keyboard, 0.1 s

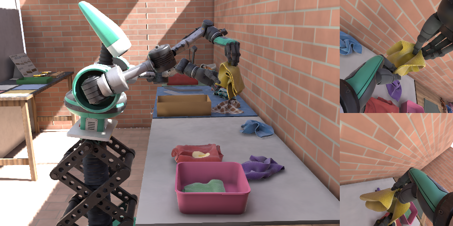R 288 185 1491, 22 94 -26, 63 -34 -70, 0, tips 4 35 123, 20 44 123, 3 52 128, -13 50 123, -28 49 110. L 217 270 1490, 31 24 -92, -91 -21 -36, 0, tips 15 -43 125, 22 -53 126, 3 -48 125, -12 -47 122, -28 -49 109. Base. Camera 600, -1 27 96, 100 2 0

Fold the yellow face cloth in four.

R> a2 r3 w13 q2 L> a1 r4 w15 i1 e1
